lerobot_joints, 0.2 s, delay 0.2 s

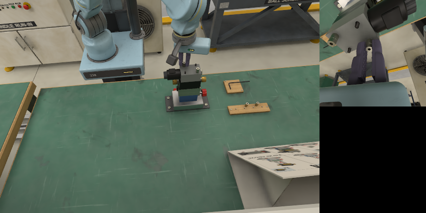R joints -43 25 6 95 -22 70 -134, 406 370 216, 0 1 -100, -27 -96 -1, 9. Torso joints 472. Base. Camera 873 287 654, -56 -1 -83, 6 100 -5
{"j1.pos": -42.9, "j2.pos": 24.9, "j3.pos": 5.6, "j4.pos": 95.0, "j5.pos": -21.8, "j6.pos": 70.4, "j7.pos": -134.4, "grip.pos": 13, "t1.pos": 472.2, "forward.pos": 0.0, "left.pos": 0.0, "turn_left.pos": 0.0}

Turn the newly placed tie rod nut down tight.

{"j1.pos": -51.9, "j2.pos": 25.0, "j3.pos": -6.5, "j4.pos": 95.0, "j5.pos": -15.9, "j6.pos": 70.4, "j7.pos": -89.6, "grip.pos": 1, "t1.pos": 472.5, "forward.pos": 0.0, "left.pos": 0.1, "turn_left.pos": 0.0}
